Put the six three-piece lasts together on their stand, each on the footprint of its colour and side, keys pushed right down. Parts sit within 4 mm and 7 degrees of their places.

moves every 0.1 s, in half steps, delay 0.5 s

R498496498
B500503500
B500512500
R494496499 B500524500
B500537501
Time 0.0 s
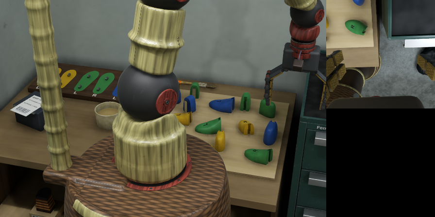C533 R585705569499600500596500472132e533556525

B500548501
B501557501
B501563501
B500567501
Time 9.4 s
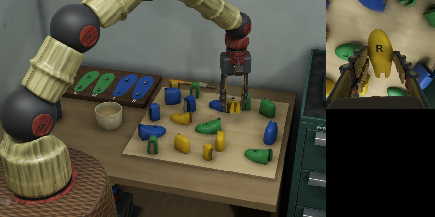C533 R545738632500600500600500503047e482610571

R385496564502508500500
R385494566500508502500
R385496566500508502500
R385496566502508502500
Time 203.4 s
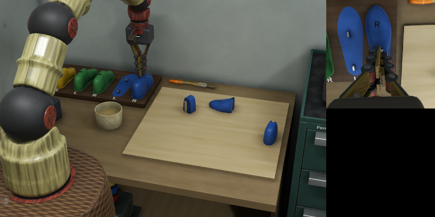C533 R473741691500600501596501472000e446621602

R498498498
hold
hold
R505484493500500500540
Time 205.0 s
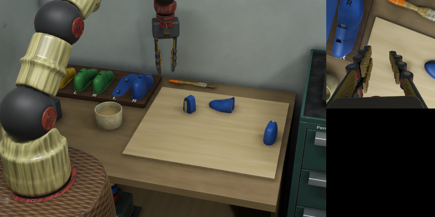C533 R501731679499600500598501520043e459614593

R595504454500440500500
R593510454500440498500
R592514458500444498500
R578524462500460498500
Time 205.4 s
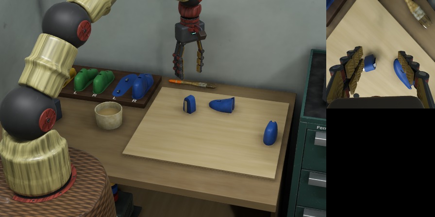C533 R521731670499600500581501559068e469616589

R560532470500478498500
R535532480
R513522492
R503508496
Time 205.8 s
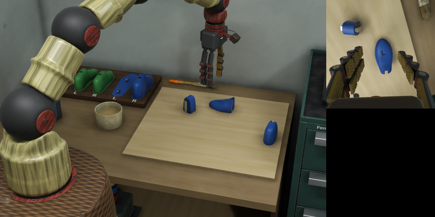C533 R541733661499600500550500587068e480622585

hold
hold
hold
hold
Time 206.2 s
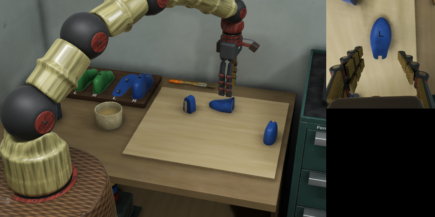C533 R550740656499600500541500591068e485628584

hold
R494496499
hold
R494496499
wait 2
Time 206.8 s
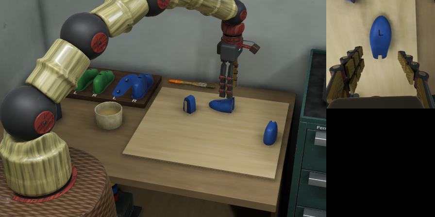C533 R551740656500600500542500591068e485628584

hold
R498506498
R496518497
R496536497
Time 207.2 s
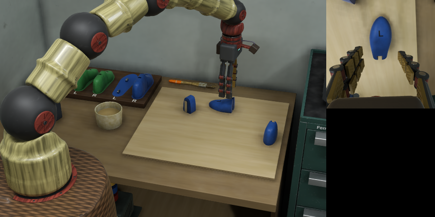C533 R550740656500600500542500591068e485628584

R496546499500498500500
R496550497
R496544497
R498530498500500500500
R498516498
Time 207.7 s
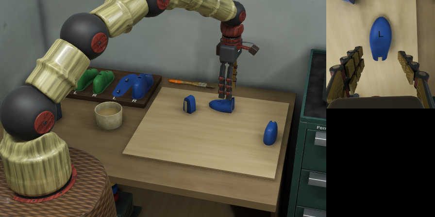C533 R550743656500600500542500591068e486630585

hold
hold
hold
hold
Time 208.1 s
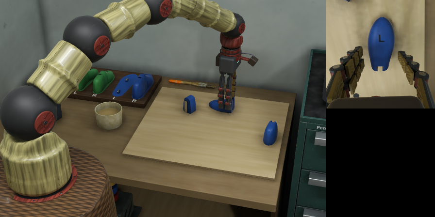C533 R550754656499600500541501591068e487636587

R498496500500500500460
R498496500500500500460
R496496497500500500460
R496496497
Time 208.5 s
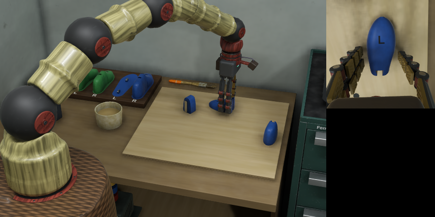C533 R550755656499600500541501591068e487637587

hold
R498496498500500500460
R498496498500500500460
R498496498500500500490
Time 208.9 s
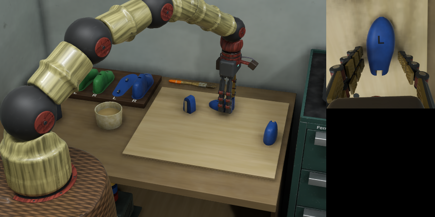C533 R550756656499600499541501591068e487637587

R496496497500500498490
R496496497500500498490
R496494497
R496482499
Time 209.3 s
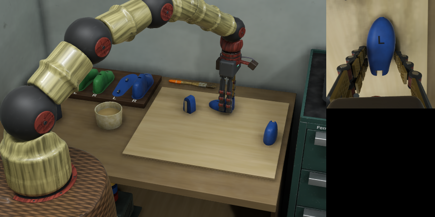C533 R550755656499600499541501591053e487637587

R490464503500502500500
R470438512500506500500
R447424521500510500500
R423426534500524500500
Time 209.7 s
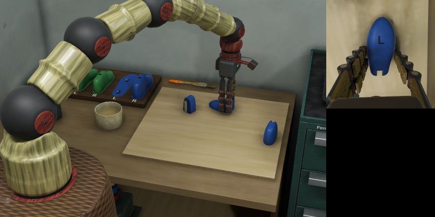C533 R550755656500600499541501591052e487637587

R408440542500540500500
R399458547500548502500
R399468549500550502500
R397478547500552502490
